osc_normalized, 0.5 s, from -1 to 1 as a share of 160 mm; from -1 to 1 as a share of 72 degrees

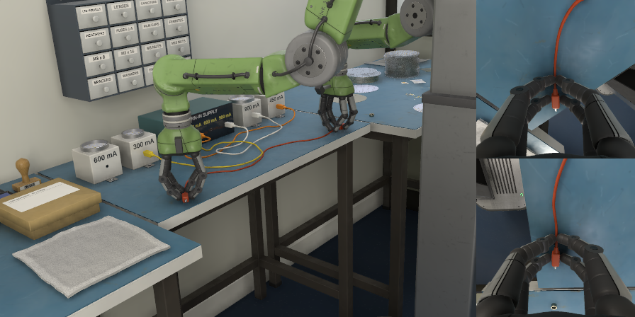R 377 -266 776, 0 0 -100, 100 -1 0, 0, tips 18 -6 147, 18 10 148, -18 14 146, -18 -15 147. L 394 306 776, 1 0 -100, -68 -73 0, 0, tips 19 6 148, 18 -8 148, -18 -14 147, -18 15 147. Base. Camera -485 1035 1248, 66 -67 -34, -73 -68 -7

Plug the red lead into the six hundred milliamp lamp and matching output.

[0.000, 0.000, 0.000, 0.000, 0.000, 0.000, 1.00, 0.000, 0.098, -0.060, 0.000, -0.141, -0.085, 0.000, -0.138, -0.071, 0.000, 0.156, -0.080, -0.001, 0.002, -0.001, 0.000, 0.000, 0.000, 0.99, 0.000, -0.135, -0.096, 0.000, 0.199, -0.145, 0.000, 0.211, -0.125, 0.000, -0.208, -0.123, 0.000, 0.000, 0.000]
